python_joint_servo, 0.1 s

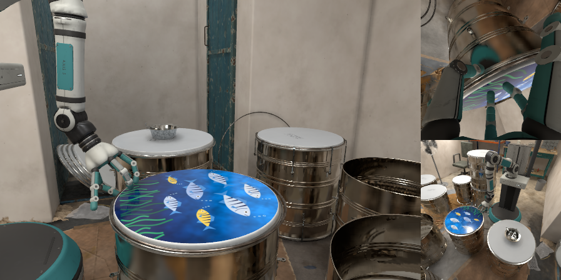R joints 25 60 127 0 -43 0, 480 -200 548, 53 -26 -81, 73 -35 59, 51, tips 0 -34 147, 112 -36 130, 19 27 146, -20 27 147, -113 -37 129. Torso joints 547. Camera 470 -1038 899, 31 92 -25, 95 -32 0
arm.servo_j([0.443, 1.041, 2.214, 0.005, -0.743, 0.000])
arm.gripper.move(0.051)
arm.move_thumb(0.000, -0.034, 0.147)
arm.move_index(0.112, -0.036, 0.130)
arm.move_middle(0.019, 0.027, 0.146)
arm.move_ring(-0.020, 0.027, 0.147)
arm.move_little(-0.113, -0.037, 0.129)
torso.move(0.547)

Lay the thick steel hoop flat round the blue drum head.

arm.servo_j([0.440, 1.048, 2.232, 0.008, -0.768, 0.001])
arm.move_index(0.112, -0.037, 0.130)
